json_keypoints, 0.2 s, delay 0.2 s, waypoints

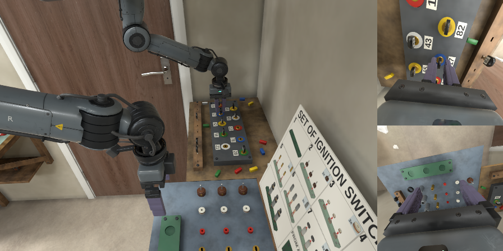R 90 -236 185, 0 0 -100, 0 100 0, 94. L 281 351 31, 0 -1 -100, -100 1 0, 21. Base. Camera 211 -603 652, -8 80 -59, 99 2 -10
{"right": {"points": [90.4, -236.3, 304.8, 90.4, -293.3, 184.8, 90.4, -179.3, 184.8]}, "left": {"points": [280.8, 352.0, 151.4, 260.2, 351.4, 31.4, 300.8, 351.2, 31.3]}, "base": [0.0, 0.0, 0.000]}

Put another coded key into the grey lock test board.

{"right": {"points": [90.2, -236.3, 304.8, 90.2, -293.3, 184.8, 90.2, -179.3, 184.8]}, "left": {"points": [229.1, 339.0, 193.7, 208.6, 339.1, 73.7, 249.2, 339.1, 73.7]}, "base": [-0.6, 0.0, 0.000]}
